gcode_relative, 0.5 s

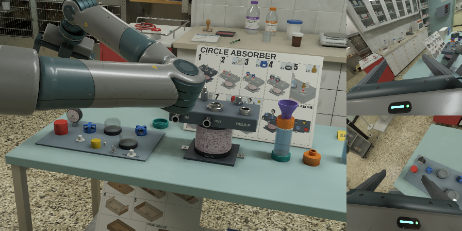R 547 -44 217, 21 54 -81, 53 -76 -37, 128. L 602 183 442, 83 -51 -20, -55 -82 -17, 128. Base. Camera -390 -825 575, 85 37 -37, 41 -91 3

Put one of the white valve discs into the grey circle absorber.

T1 G91 G1 X13.1 Y-9.1 Z-33.5 A-9.8 B-0.4 C-6.1 S128.0
